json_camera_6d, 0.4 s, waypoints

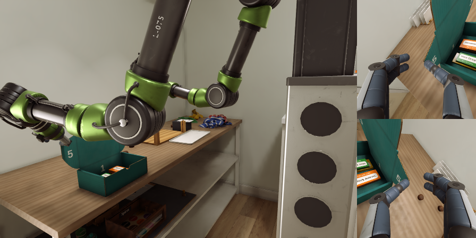R -235 6 1072, -84 55 3, -37 -61 70, 29, tips 0 -24 145, 12 23 146, -12 23 146. L -425 71 762, -32 37 87, 89 44 14, 30, tips 0 24 146, 12 -22 146, -12 -23 146. Base. Camera 407, -3 -98 -18
{"right": {"position": [-0.235, 0.006, 1.072], "rotation": [-0.399, -0.575, -0.715, -0.374, -0.610, 0.699], "gripper": 0.029, "thumb": [0.000, -0.024, 0.145], "index": [0.012, 0.023, 0.146], "middle": [-0.012, 0.023, 0.146]}, "left": {"position": [-0.425, 0.071, 0.762], "rotation": [0.331, -0.819, 0.468, 0.889, 0.437, 0.137], "gripper": 0.030, "thumb": [0.000, 0.024, 0.146], "index": [0.012, -0.022, 0.146], "middle": [-0.012, -0.023, 0.146]}, "base": [0.000, 0.000, 0.000]}

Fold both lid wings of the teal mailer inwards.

{"right": {"position": [-0.238, 0.017, 1.065], "rotation": [-0.400, -0.572, -0.716, -0.475, -0.539, 0.696], "gripper": 0.022, "thumb": [0.000, -0.018, 0.143], "index": [0.012, 0.019, 0.145], "middle": [-0.012, 0.019, 0.145]}, "left": {"position": [-0.419, 0.079, 0.770], "rotation": [0.325, -0.819, 0.473, 0.921, 0.387, 0.036], "gripper": 0.023, "thumb": [0.000, 0.019, 0.144], "index": [0.012, -0.019, 0.145], "middle": [-0.012, -0.019, 0.145]}, "base": [0.000, 0.000, 0.000]}
